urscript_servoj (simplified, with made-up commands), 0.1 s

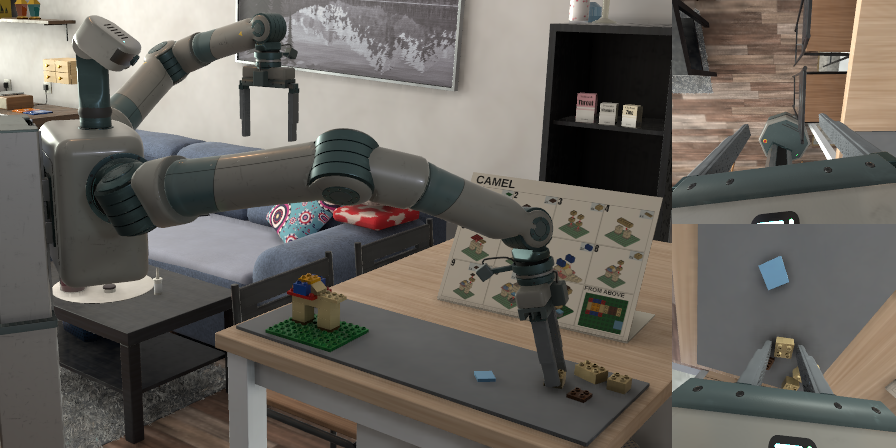R joints -63 128 31 63 -69 56 -129, 695 -665 919, 17 -20 -97, 76 65 0, 46. L joints 124 48 -93 105 -61 105 -84, 518 267 1204, 0 0 -100, 58 -82 0, 128. Torso joints 672. Base. Camera -225 -1763 1546, 40 88 -26, 91 -41 1
right: servoj([-1.1059, 2.2394, 0.5480, 1.1067, -1.2098, 0.9844, -2.2433])
right: rq_move(162)
left: servoj([2.1684, 0.8313, -1.6267, 1.8308, -1.0717, 1.8304, -1.4733])
left: rq_move(0)
set_torso([0.672])
set_base([0.000, 0.000, 0.0000])

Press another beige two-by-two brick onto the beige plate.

right: servoj([-1.1077, 2.2404, 0.5482, 1.1040, -1.2073, 0.9840, -2.2457])
set_base([0.000, 0.000, -0.0002])
